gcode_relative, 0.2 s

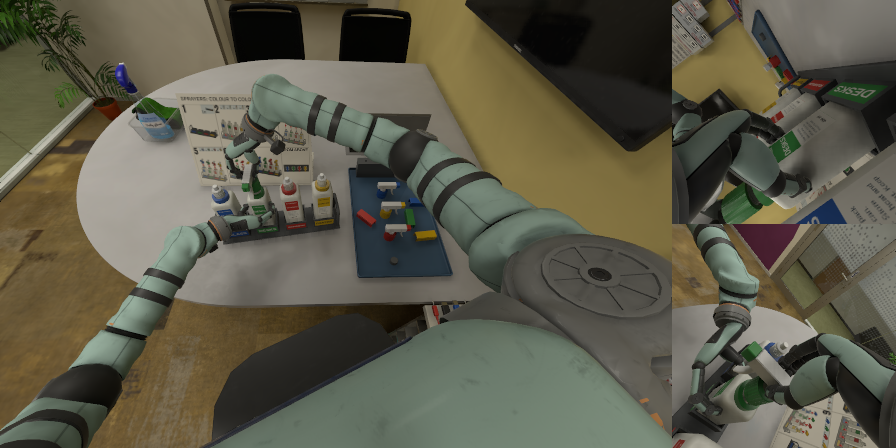R 559 -7 241, 1 -1 -100, 28 96 -1, 14, tips 14 27 105, 20 54 105, 6 53 104. L 548 -3 127, 83 -50 -24, 52 85 0, 50, tips 13 -8 105, 17 -71 105, 3 -70 105. Base. Head -24 53. Camera 103 -30 650, 49 -24 -84, -40 -92 3

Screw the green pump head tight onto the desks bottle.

T1 G91 G1 X-1.2 Y-1.0 Z0.9 A0.0 B0.0 C0.0 S0.3
T2 G91 G1 X0.0 Y0.0 Z0.0 A0.0 B0.0 C0.0 S35.3
